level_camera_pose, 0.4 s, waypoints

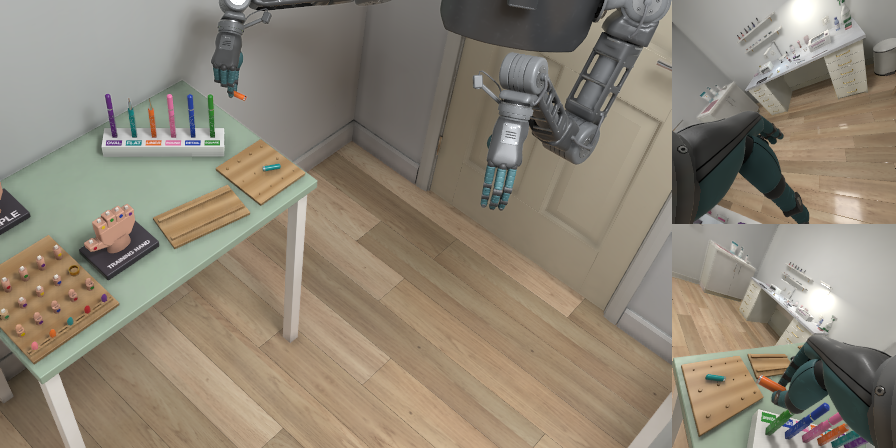R -163 1355 1577, 1 97 -23, -16 -23 -96, 2, tips 18 34 124, 16 56 126, 7 45 63, -10 43 56. L 392 1165 1124, 0 100 0, 19 0 98, 96, tips 15 12 123, 21 -106 124, 4 -106 125, -13 -107 122. Base. Camera 2301, 5 76 65, 100 -7 0
R459839644501597477484477404002t500500500i500500500m500500500r500500500 L598791531500600500519500598096t500500500i500500500m500500500r500500500 B500500500

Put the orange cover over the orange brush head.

R446830643471593478490474404001t501514496i502487495r500499500
